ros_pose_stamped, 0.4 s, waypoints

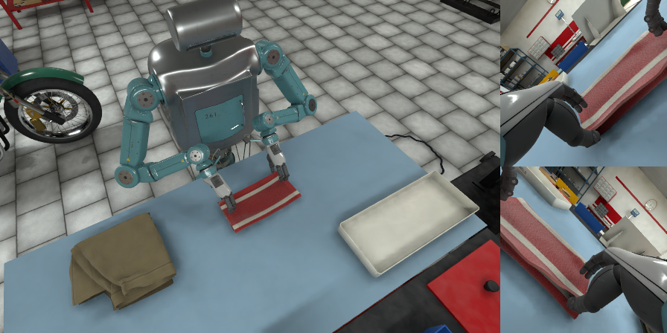R 409 -116 36, 20 2 -98, 97 12 20, 52, tips 15 14 124, 21 80 125, 4 81 126. L 385 121 37, 20 0 -98, -98 -3 -20, 52, tips 15 -13 124, 21 -80 125, 4 -80 125. Base. Camera 904 -256 956, -53 26 -81, 47 88 -2
right_pose: {position: {x: 0.4087, y: -0.1162, z: 0.0359}, orientation: {x: 0.660, y: 0.745, z: 0.075, w: 0.069}}
right_gripper: {position: 0.0521}
right_thumb: {thumb_x: 0.0152, thumb_y: 0.0135, thumb_z: 0.1245}
right_index: {index_x: 0.0213, index_y: 0.0804, index_z: 0.1253}
right_middle: {middle_x: 0.0044, middle_y: 0.0808, middle_z: 0.1256}
left_pose: {position: {x: 0.3850, y: 0.1210, z: 0.0367}, orientation: {x: -0.713, y: 0.694, z: -0.070, w: 0.070}}
left_gripper: {position: 0.0519}
left_thumb: {thumb_x: 0.0152, thumb_y: -0.0133, thumb_z: 0.1243}
left_index: {index_x: 0.0212, index_y: -0.0803, index_z: 0.1250}
left_middle: {middle_x: 0.0043, middle_y: -0.0801, middle_z: 0.1249}
base: {forward: 0.0000, left: 0.0000, turn_left: 0.000}

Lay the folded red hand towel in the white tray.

right_pose: {position: {x: 0.4006, y: -0.1155, z: 0.0346}, orientation: {x: 0.665, y: 0.741, z: 0.066, w: 0.060}}
right_gripper: {position: 0.0522}
right_thumb: {thumb_x: 0.0151, thumb_y: 0.0136, thumb_z: 0.1245}
right_index: {index_x: 0.0213, index_y: 0.0804, index_z: 0.1252}
right_middle: {middle_x: 0.0044, middle_y: 0.0809, middle_z: 0.1255}
left_pose: {position: {x: 0.3787, y: 0.1194, z: 0.0362}, orientation: {x: -0.717, y: 0.692, z: -0.060, w: 0.062}}
left_thumb: {thumb_x: 0.0151, thumb_y: -0.0126, thumb_z: 0.1237}
left_index: {index_x: 0.0213, index_y: -0.0802, index_z: 0.1251}
left_middle: {middle_x: 0.0044, middle_y: -0.0807, middle_z: 0.1248}
base: {forward: -0.0001, left: 0.0000, turn_left: 0.000}
